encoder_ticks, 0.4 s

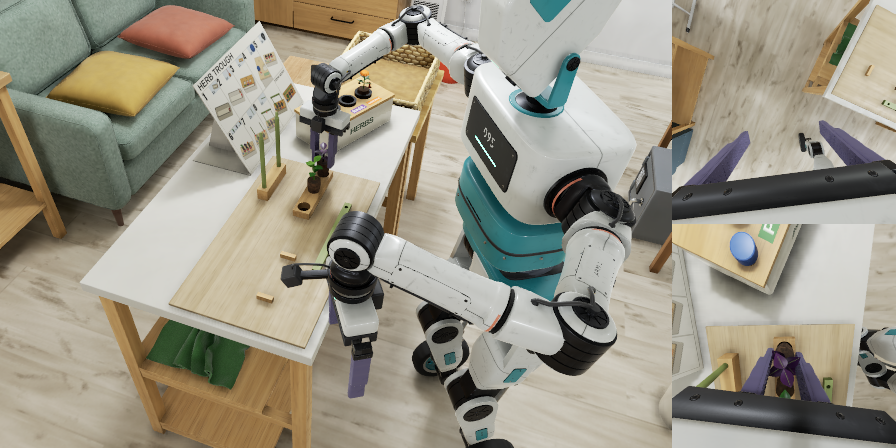R joints 76 82 -90 109 -97 78 -21, 382 -425 879, 1 0 -100, -75 66 0, 39. L joints 106 52 -91 84 -81 103 -146, 505 327 1088, 0 0 -100, 0 -100 0, 128. Torso joints 393. Base. Camera 660 810 1874, -18 -69 -70, -98 22 4
2918,2978,1023,3290,950,2931,1812,39,3258,2634,1015,3004,1127,3219,382,128,393,0,0,2048

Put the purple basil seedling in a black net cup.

2974,3053,1091,3304,1014,3040,1705,31,3258,2634,1015,3005,1127,3220,382,128,393,0,0,2048
